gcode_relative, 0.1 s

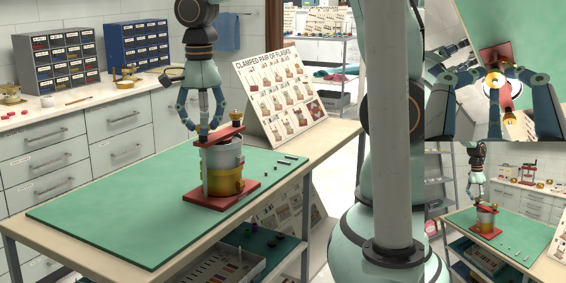R 370 76 202, 0 0 -100, 70 -72 -1, 36, tips 0 -26 146, 21 14 146, -23 11 146. Base. Camera -246 839 499, 58 -75 -32, -80 -60 -4

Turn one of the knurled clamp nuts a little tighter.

G91 G1 X0.0 Y0.0 Z0.0 A0.0 B0.0 C0.0 S49.6
